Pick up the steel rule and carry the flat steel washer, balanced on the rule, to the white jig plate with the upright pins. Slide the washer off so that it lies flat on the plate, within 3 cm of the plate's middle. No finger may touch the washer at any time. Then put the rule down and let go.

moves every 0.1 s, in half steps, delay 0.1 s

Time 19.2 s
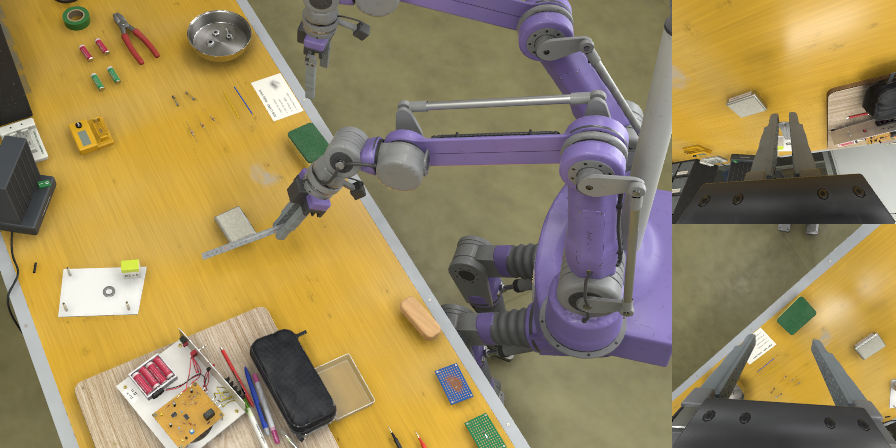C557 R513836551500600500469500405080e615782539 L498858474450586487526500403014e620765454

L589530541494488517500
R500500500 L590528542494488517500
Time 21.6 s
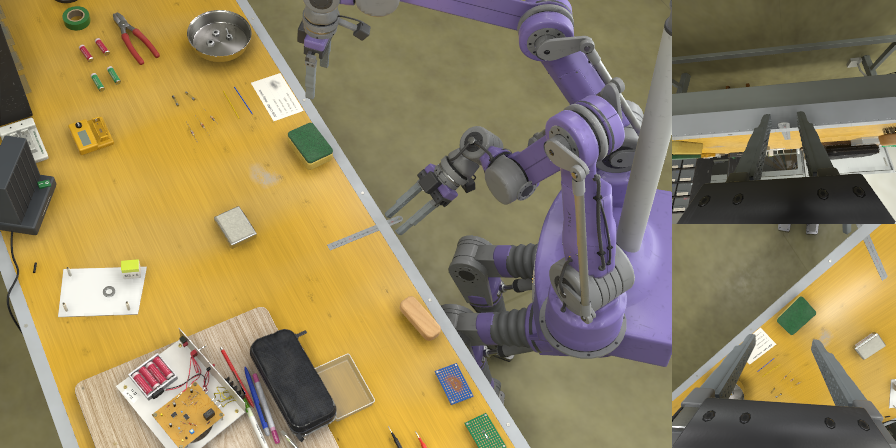C557 R514836551500600500469500405080e616782539 L556887498434568468544500410036e617768467

L503468501500500500523
L505446501
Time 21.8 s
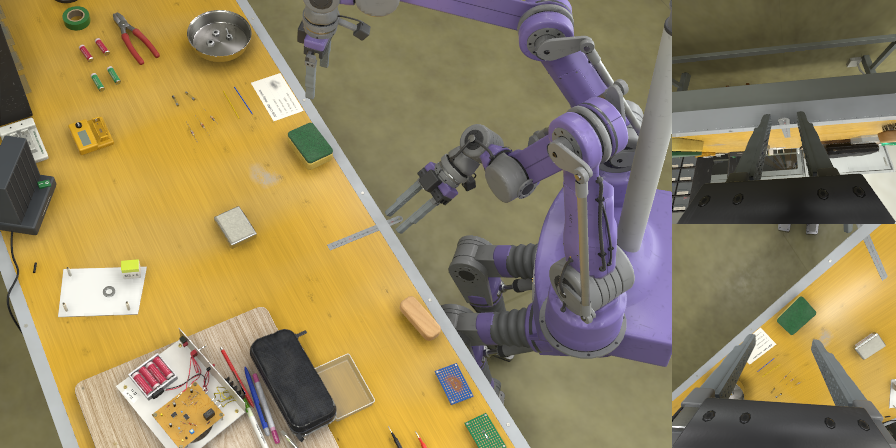C557 R514836551500600500469500405080e616782539 L556884498434568467544500410036e618767465

L509434504500500500540
L513432506500500500539
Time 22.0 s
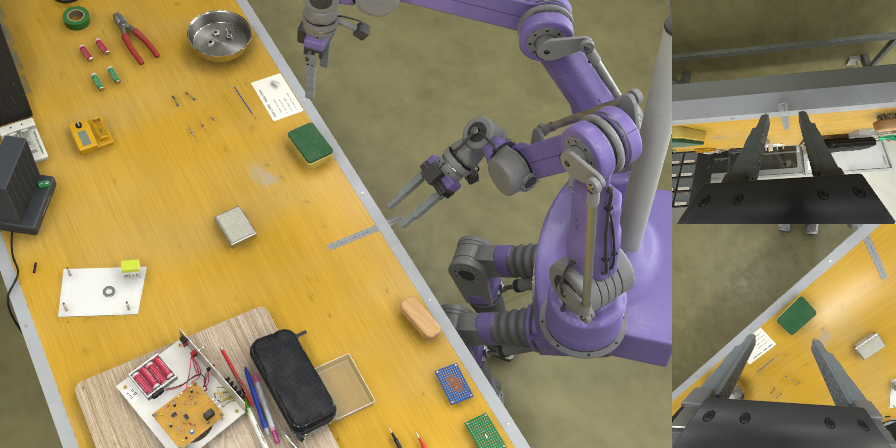C557 R514836551500600500469500405080e616782539 L556878499434568468544500410049e622765459

L513444506
L509462504
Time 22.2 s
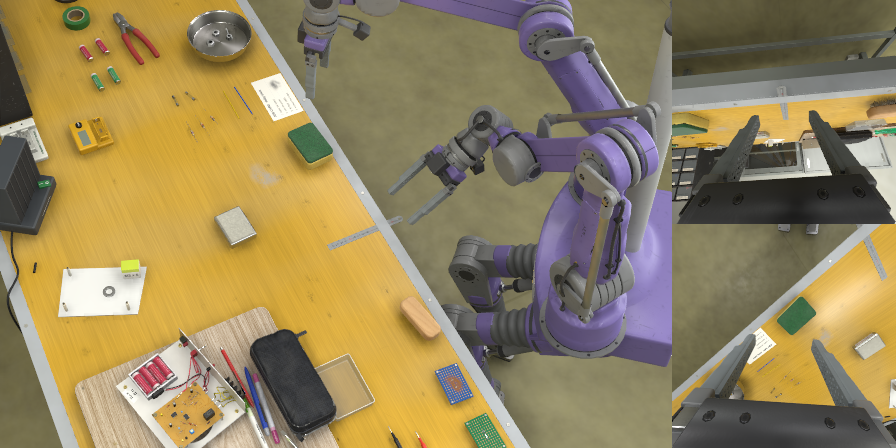C557 R514836551500600500469500405080e616782539 L558870499435568468545500410077e626764452

L504480502
L501492502
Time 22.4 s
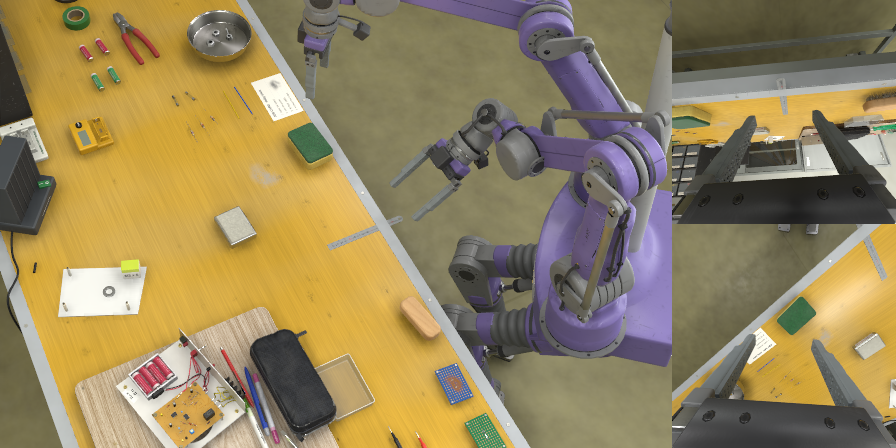C557 R514836551500600500469500405080e616782539 L559867500435568468545500410080e628763447

hold
hold
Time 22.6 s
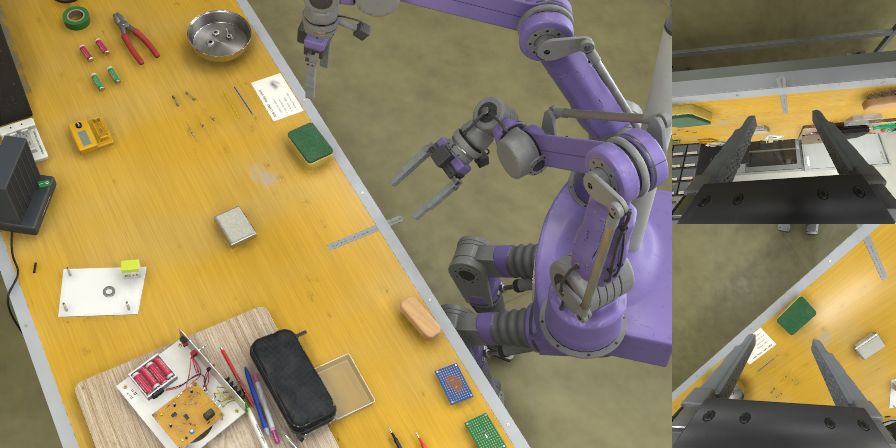C557 R514836551500600500469500405080e616782539 L559867500434568467545500410080e629763447

hold
hold
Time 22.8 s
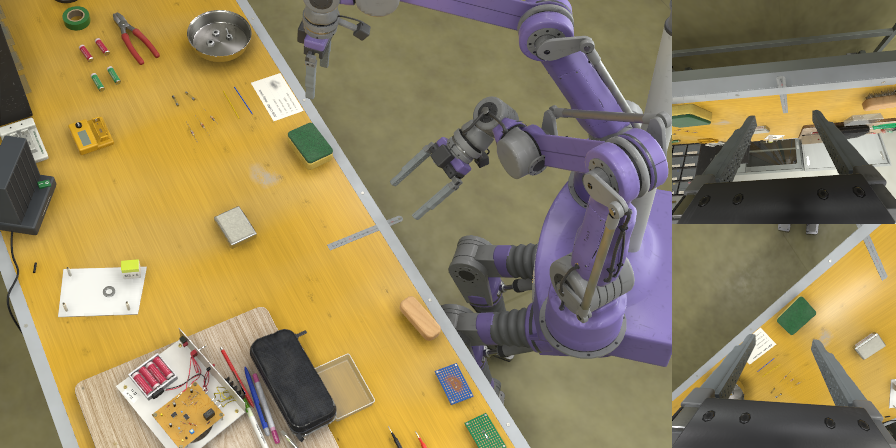C557 R514836551500600500469500405080e616782539 L559867500434568467545500410080e629763447

hold
hold
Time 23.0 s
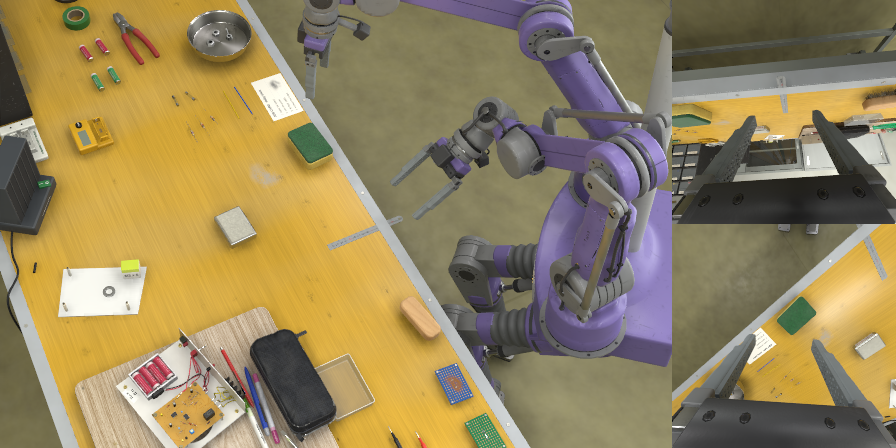C557 R514836551500600500469500405080e616782539 L559867500434568467545500410080e629763447

hold
hold
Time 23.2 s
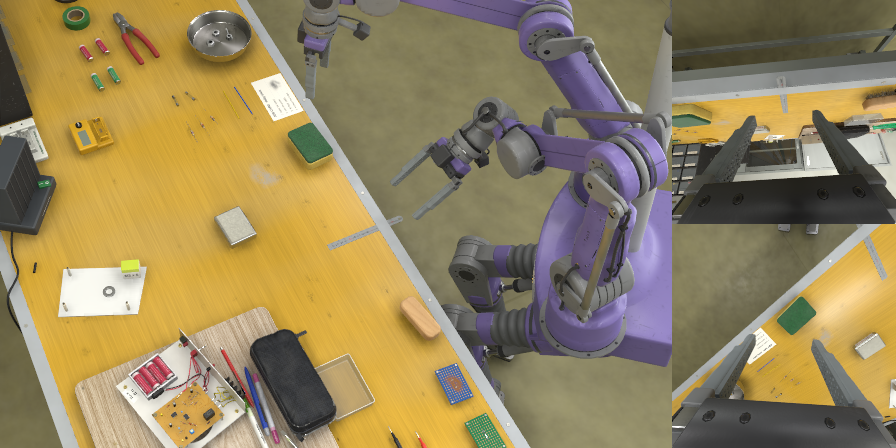C557 R514836551500600500469500405080e616782539 L559867500434568467545500410080e629763447

done
